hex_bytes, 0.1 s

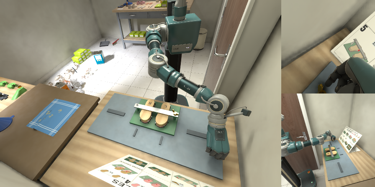R 255 613 228, 1 100 1, -11 1 -99, 17, tips 15 25 125, 15 69 126, 6 44 74, -10 41 66, -21 39 59. Base. Camera 647, -8 70 71, 99 12 0

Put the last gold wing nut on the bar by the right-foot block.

8007FE81B800800800D2A800800800800800800800800800800800800800800800800800800
